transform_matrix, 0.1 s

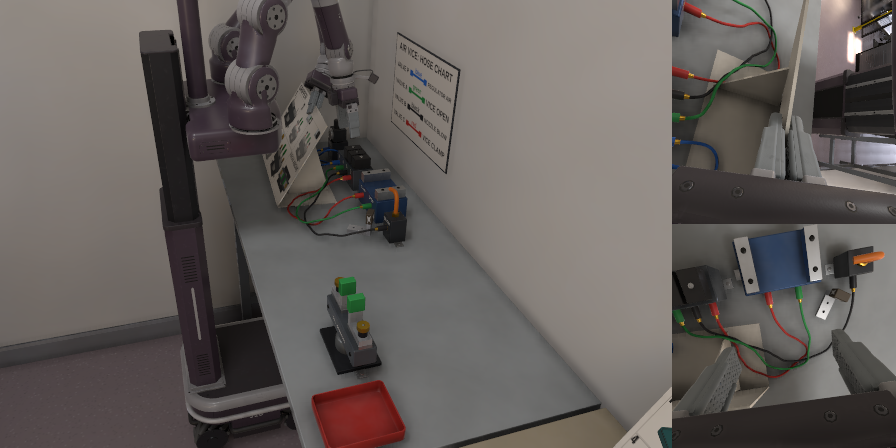R 350 -74 271, 12 -12 -99, 0 -99 12, 94. L 300 144 248, -44 -55 -71, -86 5 50, 7. Base. Camera -149 -1528 897, 26 81 -53, 96 -30 2
right matrix: 0.993 0.004 0.117 0.350 0.018 -0.993 -0.120 -0.074 0.115 0.122 -0.986 0.271; gripper: 0.094
left matrix: 0.241 -0.863 -0.445 0.300 -0.833 0.051 -0.551 0.144 0.498 0.503 -0.706 0.248; gripper: 0.007
base: 0.000 0.000 0.000

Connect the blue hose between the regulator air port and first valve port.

right matrix: 0.993 0.004 0.116 0.350 0.018 -0.993 -0.119 -0.074 0.115 0.121 -0.986 0.271
left matrix: 0.248 -0.871 -0.423 0.303 -0.837 0.028 -0.547 0.140 0.488 0.490 -0.722 0.243; gripper: 0.047
